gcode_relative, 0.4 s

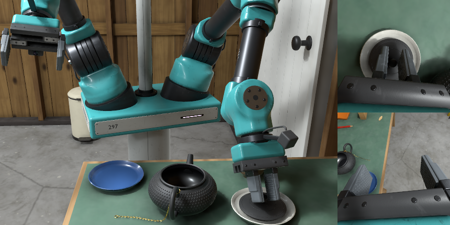R 531 -374 284, 87 -15 -47, -9 -98 16, 94. L 793 28 40, 58 -6 -82, -10 -100 0, 22. Camera 1339 -344 479, -88 28 -38, 31 95 0

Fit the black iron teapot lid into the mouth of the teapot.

T2 G91 G1 X-0.2 Y-0.4 Z4.7 A0.1 B0.0 C-0.2 S7.6
